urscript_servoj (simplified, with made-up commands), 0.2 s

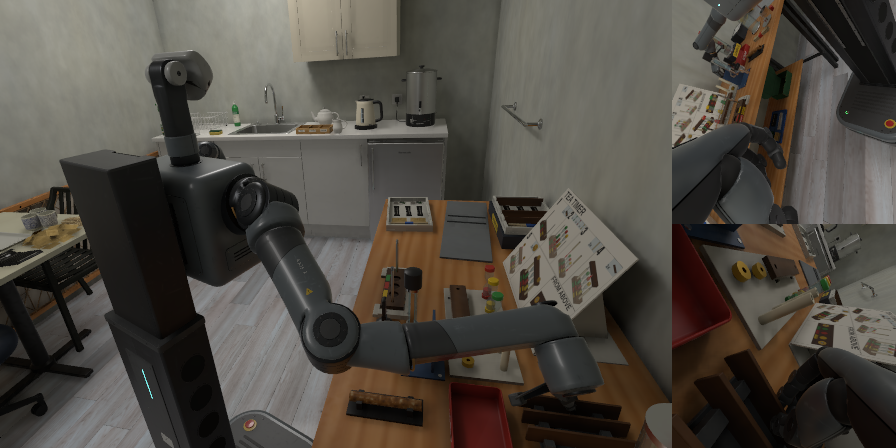R joints -36 50 52 76 94 -64 -93, 215 -783 38, 19 -39 -90, 90 43 1, 0, tips 17 39 123, 24 55 125, 6 54 124, -13 40 64. L joints -9 76 14 139 105 -78 -73, 395 257 174, 34 4 -94, 33 93 16, 25, tips 18 -18 107, 27 -75 109, 6 -44 75, -13 -40 67. Torso joints 642. Base. Camera -440 -740 662, 74 53 -41, 55 -83 -6
right: servoj([-0.6215, 0.8709, 0.9003, 1.3292, 1.6329, -1.1250, -1.6296])
right: rq_move(255)
right: set_thumb([0.017, 0.039, 0.123])
right: set_index([0.024, 0.055, 0.125])
right: set_middle([0.006, 0.054, 0.124])
right: set_ring([-0.013, 0.040, 0.064])
left: servoj([-0.1603, 1.3300, 0.2505, 2.4255, 1.8384, -1.3642, -1.2807])
left: rq_move(188)
left: set_thumb([0.018, -0.018, 0.107])
left: set_index([0.027, -0.075, 0.109])
left: set_middle([0.006, -0.044, 0.075])
left: set_ring([-0.013, -0.040, 0.067])
set_torso([0.642])
set_base([0.000, 0.000, 0.0000])

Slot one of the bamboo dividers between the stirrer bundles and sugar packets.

right: set_thumb([0.020, 0.063, 0.113])
right: set_index([0.023, 0.040, 0.119])
right: set_middle([0.006, 0.042, 0.118])
right: set_ring([-0.013, 0.040, 0.062])
set_base([0.000, 0.000, 0.0002])
